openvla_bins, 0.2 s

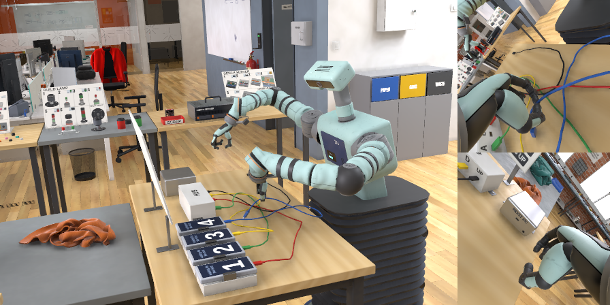R -29 -14 2078, 6 96 28, -96 13 -25, 14, tips 14 21 90, 14 58 91, 6 36 62. L 116 167 1658, 5 96 28, 2 28 -96, 0, tips 16 -32 91, 19 -43 92, 5 -38 53. Base. Camera 696, -5 -96 -28

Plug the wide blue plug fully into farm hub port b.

128 128 128 128 128 128 44 128 128 128 128 128 128 128 128 128 135 138 131 128 128 128 1 128 128 128 128 128 128 128 128 128 128 128 128
